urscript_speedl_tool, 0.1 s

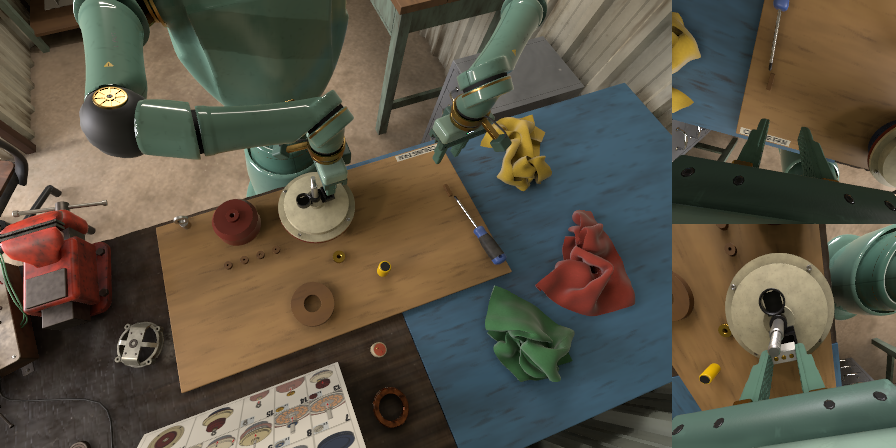R -17 643 361, 0 100 0, -33 0 94, 29. L 252 638 433, 0 100 0, -91 0 -41, 37. Base. Camera 801, 0 93 38, 100 0 0

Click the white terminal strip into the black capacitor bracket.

speedl(in_tool([0.000, 0.004, 0.028, 0.00, 0.00, 0.00]), a=5) # right
rq_move(211) # right
speedl(in_tool([0.000, 0.000, 0.000, 0.00, 0.00, 0.00]), a=5) # left
rq_move(169) # left
set_base([0.000, 0.000, 0.00])
